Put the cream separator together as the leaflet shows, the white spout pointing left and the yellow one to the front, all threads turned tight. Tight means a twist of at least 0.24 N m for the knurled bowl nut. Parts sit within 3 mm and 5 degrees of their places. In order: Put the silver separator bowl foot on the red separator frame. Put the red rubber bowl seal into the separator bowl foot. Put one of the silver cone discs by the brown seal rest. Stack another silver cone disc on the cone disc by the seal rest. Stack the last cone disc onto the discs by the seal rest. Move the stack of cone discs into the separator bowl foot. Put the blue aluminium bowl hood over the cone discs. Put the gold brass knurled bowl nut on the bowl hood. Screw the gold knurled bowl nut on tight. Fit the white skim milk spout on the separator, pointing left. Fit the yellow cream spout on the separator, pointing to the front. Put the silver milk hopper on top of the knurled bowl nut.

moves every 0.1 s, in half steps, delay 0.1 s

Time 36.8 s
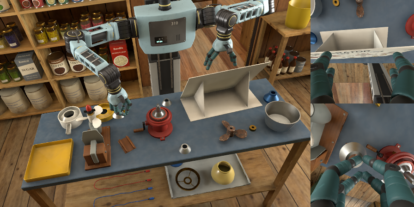C543 R446695444510599505581490557000t518492630i519508631m481506630r481495631e396630503 L563664491500600500401500486112t519566631i519434631m481434631r481566631e620618542

R513630439505538493500
R511626449503534494500
R510602463502526495500
R506574474501520497500
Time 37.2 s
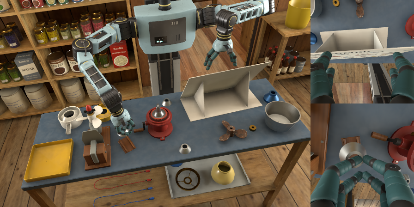C543 R448714435514599507590484541000t518492630i519508631m481506630r481495631e403636496 L563664491500600500401500486112t519566631i519434631m481434631r481566631e620618542

R504542486
R502518495
hold
hold
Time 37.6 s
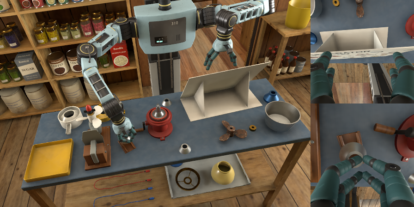C543 R449721432515599506592483535000t518492630i519508631m481506630r481495631e407641493 L563664491500600500401500486112t519566631i519434631m481434631r481566631e620618542

hold
R496502502503500494500
R496508500507500487500
R494522501507500487500
R496534502
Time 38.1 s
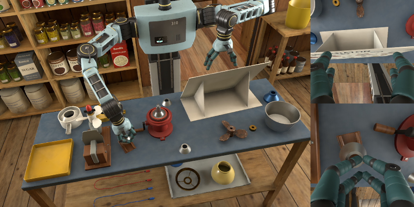C543 R449721432518598508592480535000t518492630i519508631m481506630r481495631e407642493 L563664491500600500401500486112t519566631i519434631m481434631r481566631e620618542

R498536501
R501532502
R501520502
hold
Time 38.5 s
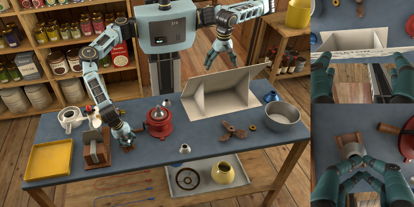C543 R448728431522597510591476534000t518492630i519508631m481506630r481495631e409646492 L563664491500600500401500486112t519566631i519434631m481434631r481566631e620618542

hold
R499498503
hold
hold
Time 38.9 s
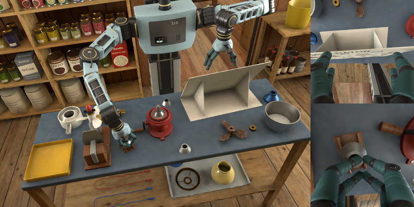C543 R448729432521597509591477534000t518492630i519508631m481506630r481495631e409646492 L563664491500600500401500486112t519566631i519434631m481434631r481566631e620618542

Rt500503499i500495498m500495498r500505498 L517496502
R502498504t500499500i500501500m500499500r500499500 L535494502
R502496504t500498500i500502500m500502500r500498500 L555490500
R502492504t500496500i500504500m500504500r500496500 L564488502
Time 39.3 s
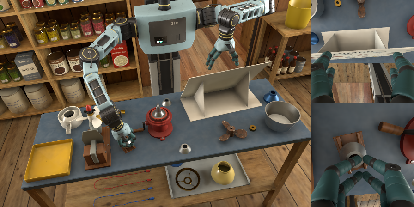C543 R448729432522597509591477534002t518491630i519509631m481507631r481494631e409646492 L567663491500600500401500486112t519566631i519434631m481434631r481566631e621619544

R502490504t500496500i500504500m500505500r500496500 L560488502
R501486502m500505500r500494500 L547490502
R502468504m500504500r500495500 L528494501
R503446510500498500500t500498500i500502500m500503500r500496500
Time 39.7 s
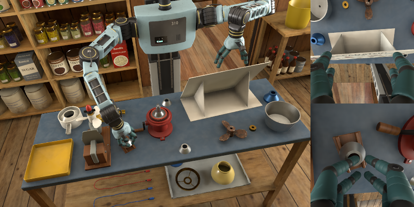C543 R449727432521597509591477534009t518487630i519513631m481512631r481489631e409646493 L576662491499600500401499486112t519566631i519434631m481434631r481566631e624622549

R517422532496486500500
R536406560494474501500
R555402586490462503500r500499500e460442531
R566406607488456504500
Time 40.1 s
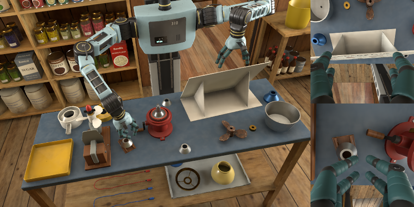C543 R452714437520598508588478543012t518486630i519515631m481514631r481486631e404640495 L577662491500600500401500486112t519566631i519434631m481434631r481566631e624623550

R574412617488450504500
R577422622489448506500
R579446628489444506500
R582474633492442506500
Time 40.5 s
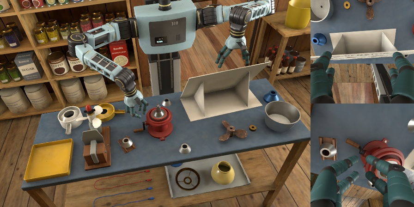C543 R467699459514599505570487570013t518485630i519515631m481514631r481485631e398630501 L577661491500600500401500486112t519566631i519434631m481434631r481566631e624623549

R583506635492440506500
R585530634492442506500
R583554630492442506500e566502454
R579570628494444506500e583506447
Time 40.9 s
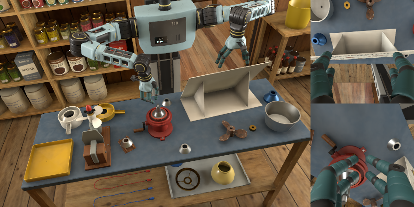C543 R481702481508600503543494590013t518485630i519515631m481514631r481485631e404629496 L577661491500600500401500486112t519566631i519434631m481434631r481566631e624623549

R577580622495446507500
R573584620495448507500
R570582615497452506500
R564574607497456504500
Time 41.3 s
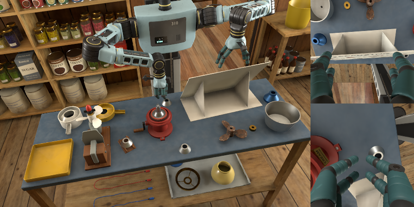C543 R492714498503600501517499599013t518485630i519515631m481514631r481485631e418631489 L577662491500600500401500486112t519566631i519434631m481434631r481566631e624623549

R550560585497464504500
R536542563498474501500
R522524536500484500500
hold
